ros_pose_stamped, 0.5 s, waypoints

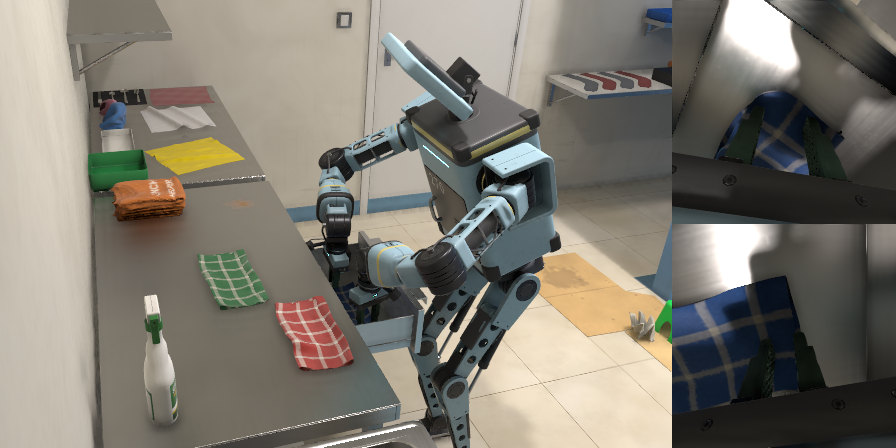R 406 -99 758, 0 -9 -100, 1 -100 9, 20. L 382 140 760, 1 0 -100, 94 33 1, 40. Base. Camera 989 1585 1887, -29 -84 -46, -95 31 3
right_pose: {position: {x: 0.4057, y: -0.0990, z: 0.7575}, orientation: {x: 0.999, y: 0.004, z: 0.001, w: 0.047}}
right_gripper: {position: 0.0203}
left_pose: {position: {x: 0.3825, y: 0.1399, z: 0.7595}, orientation: {x: 0.579, y: 0.815, z: 0.005, w: 0.003}}
left_gripper: {position: 0.0399}
base: {forward: 0.0000, left: 0.0000, turn_left: 0.000}

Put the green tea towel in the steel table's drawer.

right_pose: {position: {x: 0.4049, y: -0.0966, z: 0.8469}, orientation: {x: 1.000, y: 0.004, z: 0.000, w: 0.012}}
right_gripper: {position: 0.0403}
left_pose: {position: {x: 0.3840, y: 0.1308, z: 0.8502}, orientation: {x: 0.374, y: 0.927, z: 0.004, w: 0.003}}
left_gripper: {position: 0.0499}
